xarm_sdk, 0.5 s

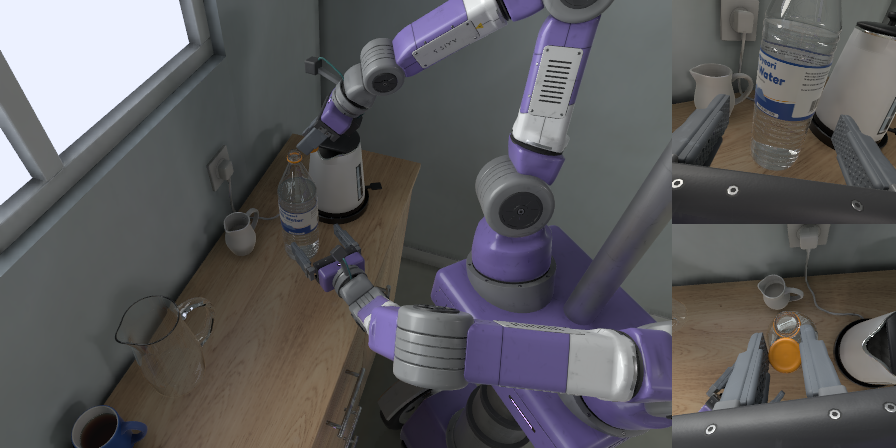R 280 -481 352, 48 -38 -80, -61 -79 0, 30. L 302 -399 144, 9 -99 -11, -100 -9 0, 94. Camera 548 234 951, -28 -61 -74, -91 42 0
right.set_servo_cartesian([280.0, -481.1, 352.2, 179.7, -37.3, -37.7])
right.set_gripper_position(274)
left.set_servo_cartesian([302.2, -399.2, 144.2, 178.3, -84.0, -83.2])
left.set_gripper_position(850)

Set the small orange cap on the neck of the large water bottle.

right.set_servo_cartesian([279.8, -481.2, 352.2, 179.7, -37.3, -37.7])
right.set_gripper_position(0)
left.set_servo_cartesian([299.7, -450.6, 143.4, 178.3, -83.9, -83.1])
